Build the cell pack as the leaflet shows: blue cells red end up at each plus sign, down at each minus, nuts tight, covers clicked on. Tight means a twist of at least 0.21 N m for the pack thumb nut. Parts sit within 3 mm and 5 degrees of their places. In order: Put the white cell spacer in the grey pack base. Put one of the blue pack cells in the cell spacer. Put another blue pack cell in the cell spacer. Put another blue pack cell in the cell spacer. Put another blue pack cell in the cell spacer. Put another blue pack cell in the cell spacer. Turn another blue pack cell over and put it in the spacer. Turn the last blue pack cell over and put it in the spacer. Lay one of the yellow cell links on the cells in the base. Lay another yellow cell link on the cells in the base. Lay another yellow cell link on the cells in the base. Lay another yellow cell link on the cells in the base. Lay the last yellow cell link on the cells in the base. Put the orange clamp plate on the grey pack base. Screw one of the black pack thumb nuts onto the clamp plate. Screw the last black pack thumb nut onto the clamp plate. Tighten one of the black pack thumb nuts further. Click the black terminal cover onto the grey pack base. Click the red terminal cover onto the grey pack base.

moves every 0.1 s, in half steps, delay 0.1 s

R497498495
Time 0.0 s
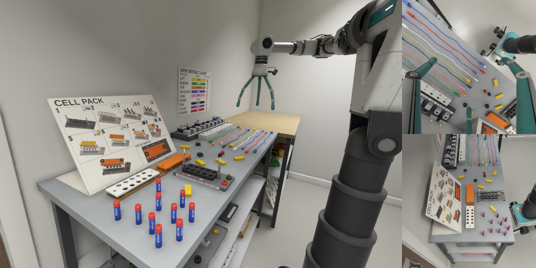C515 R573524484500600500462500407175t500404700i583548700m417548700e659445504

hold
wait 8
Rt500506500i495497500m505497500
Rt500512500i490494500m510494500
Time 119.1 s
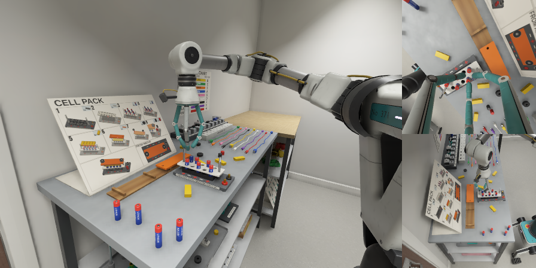C515 R491552396506600500506500600019t500484700i514508700m486508700e562480447

R435498358466544475500e402524436
R434512356466544475500
R435522358466544475500
R435528358466544475500
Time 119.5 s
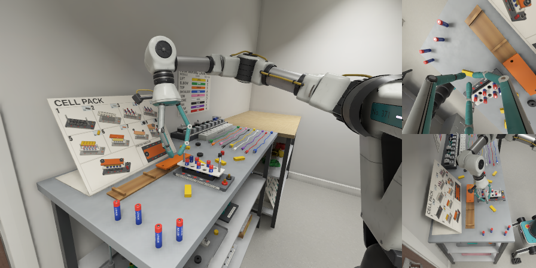C515 R481552373518596479530515594020t500484700i515508700m486508700e546482436

R438534362465544477500
R443538367467542477500e443568449
R449540382470538480500
R461536410478530485500
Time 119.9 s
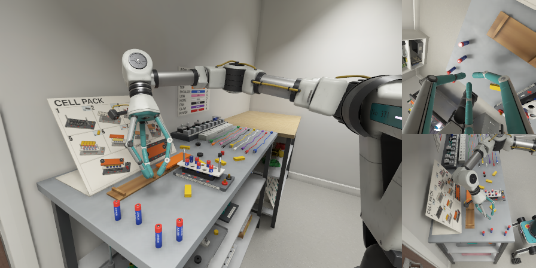C515 R470558347523586455556526579020t500484700i515508700m486508700e531495424

R477530440484520491500
R489520467
hold
hold
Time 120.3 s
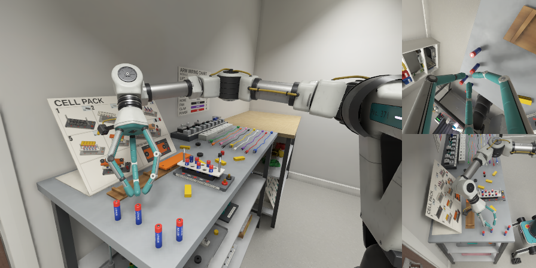C515 R466561340523582448564528572020t500484700i515508700m486508700e528499421

hold
hold
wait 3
R501518498t500495500i504502500m496502500
R500538500
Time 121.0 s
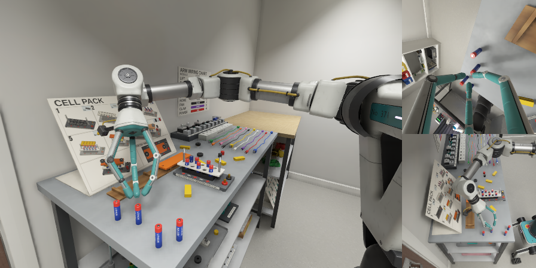C515 R466562339522582447564529572022t500483700i515508700m485509700e528500422

R500554500
R501554498
R503538497
R503520497
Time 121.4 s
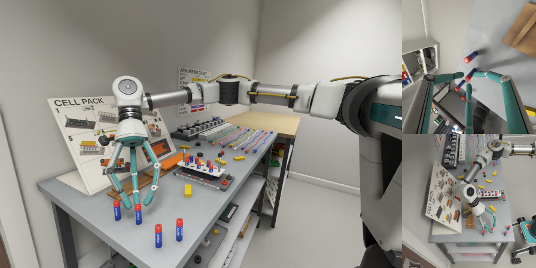C515 R466570339523582447564529572029t500479700i518510700m482510700e528504422

hold
hold
hold
Rt500503500i497499500m503498500
Rt500506500i495498500m505497500
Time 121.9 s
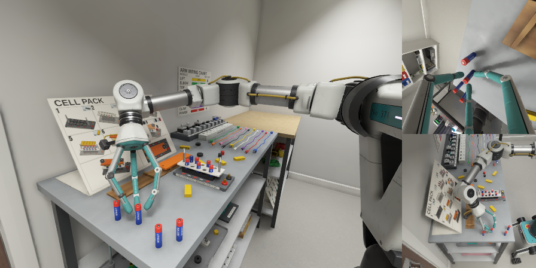C515 R466571339522582447564529572027t500480700i518510700m483510700e528505422

Ri495498500m505497500
Rt500501499i498499499m502499499
Rt500505499i494496498m506496498
Rt500503500i498499500m502499500
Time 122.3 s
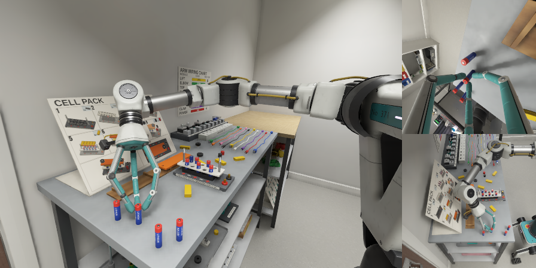C515 R466571339522582447564529572017t500484699i513508699m487507699e528505422

Rt500502499i497498499m504498499
Rt500502499i498499499m504497498
Rt500504499i496498499m506495498
hold
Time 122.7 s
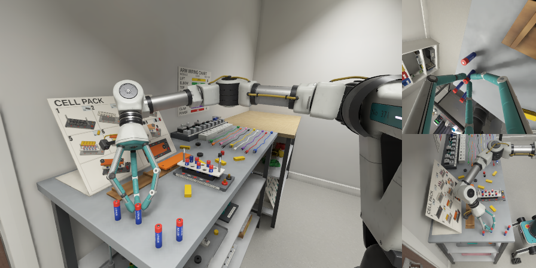C515 R466571339522582447564529572011t500486699i508505698m490507699e528505422

Rm504496499
hold
hold
R504486499508500502500
R508474502515500507500
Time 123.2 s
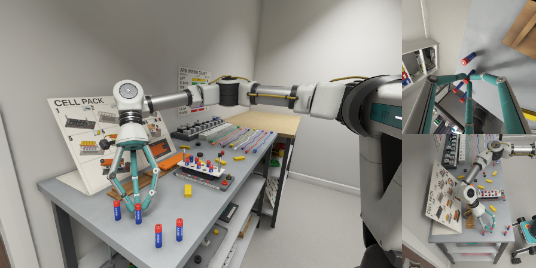C515 R466571340522582448564528572010t500486699i508505698m490507699e528505422

R517468505531500514500
R526472510548500521500m503494499
R535482515565500528500
R539490516574500531500e504370459
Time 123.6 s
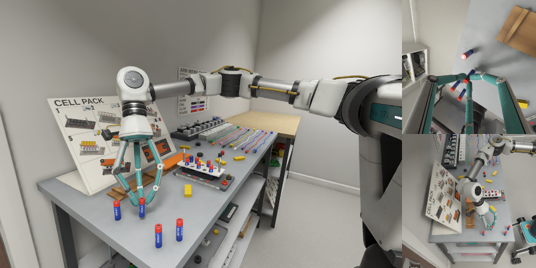C515 R469568342516591463562520576010t500486699i507504698m489507700e529497422

R543498517580500533500
R543504517582500534500t500503499i501500500m503496498
R543510517582500534500t500502499
R542514519582500534500i502501500m502497498
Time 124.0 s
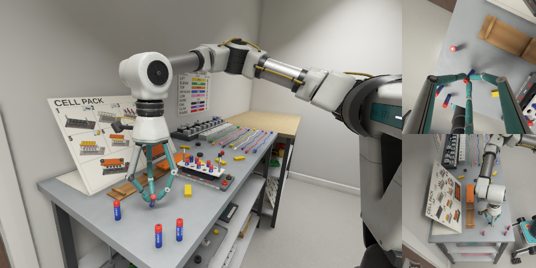C515 R474569348498600505560497580011t500486699i507504698m489507700e529476414

R542518521581500536500t500504499i499500500m503496498e479418345
R540524521581500536500m504495499e475440325
R539530523578500532500e468478325
R534534519570500530500m504495498e460524352
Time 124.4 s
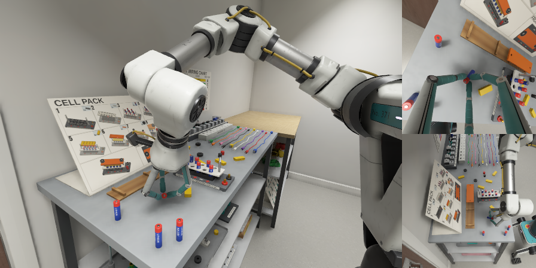C515 R480572355478583552564472572010t500486699i507504698m489507700e525460383

R527536515554500523500e457558401
R516536509535500515500e461570450
R509526505e474552482
R506514502507500504500e485534495
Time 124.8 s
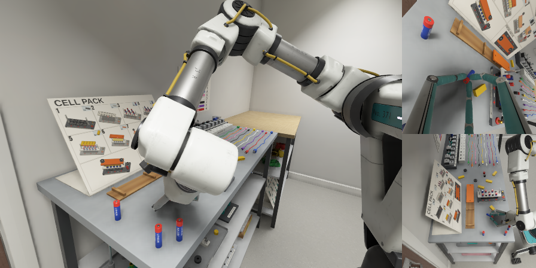C515 R483577359471565570567462563010t500486699i507504698m489507699e519469371

R503504499e494514500
Re497506501
hold
hold
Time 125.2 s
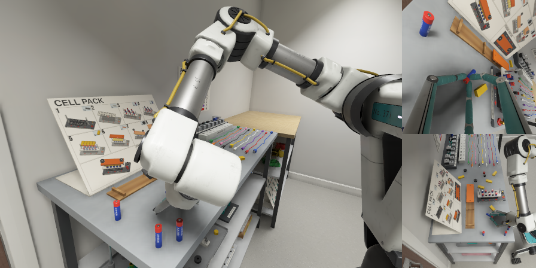C515 R483577359470564571568462563010t500486699i507504698m489507699e518470371

Rt500502499m502497499
Rt500501500m501500500
Rt500499500i501501500m499500500
Rt500498500i502501500m498501500
Rt500497500i503501500m498501500
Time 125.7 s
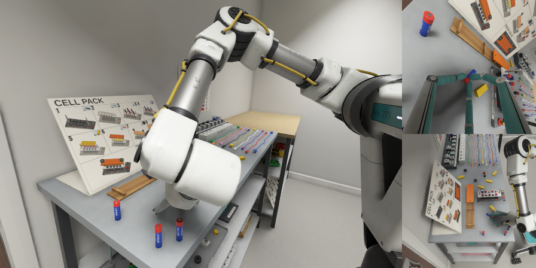C515 R483577359470564571567462563013t500485699i508505698m488508700e518470371

Rt500497500i503502500m498501500
Rt500494500i507504501m496502500
Rt500493500i507504501m496502500
Rt500493501
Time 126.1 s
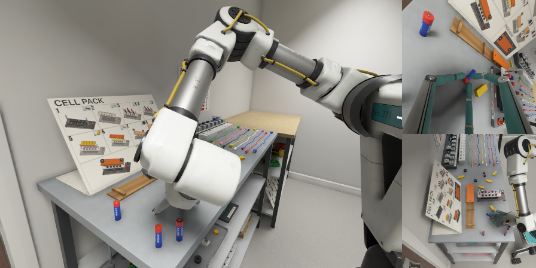C515 R483577359470564571568462563022t500482699i514508699m485509699e518470371

Rt500494501
hold
Rt500494501i501500500
Rt500494502
Rt500497502
Rt500501500i496498499m504497499
Rt500500501i500500501m499500500
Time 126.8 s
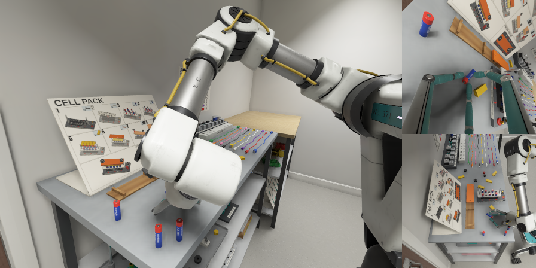C515 R483577359470564571568462563027t500480699i517510699m483510699e518470371

R503500499
R503490503491492495500t500498501
R501480509478482489500i501501500
R499472516460466481500t500498500
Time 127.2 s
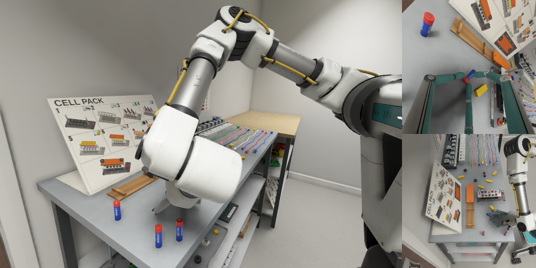C515 R483577358470566569566463565027t500480700i517510700m482510699e518469372

R499470525443452474500
R497470529432444471500
R496474532426438469500t500501500
R492478531422438468500
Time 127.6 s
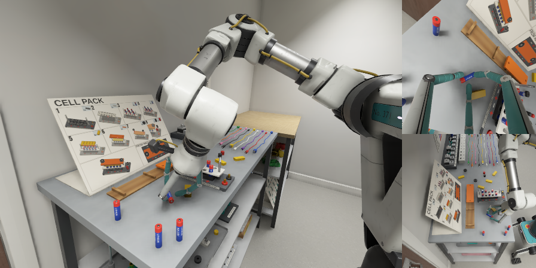C515 R482574360467587537542478588029t500479700i518510700m482510699e528464400

R490482532422436468500
R484484533422436468500
R482488532422436468500
R480492531422436468500
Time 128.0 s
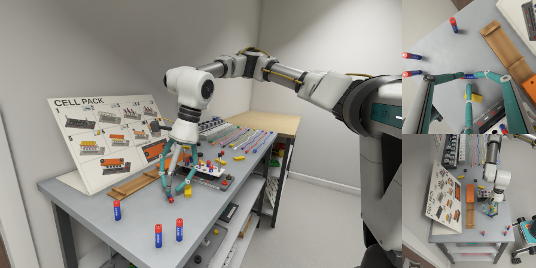C515 R482572362484597482504519598028t500480700i518510700m482510699e551484441

R479496529422436469500
R480502525423438470500
R481506519427442471500
R488512513441452475500
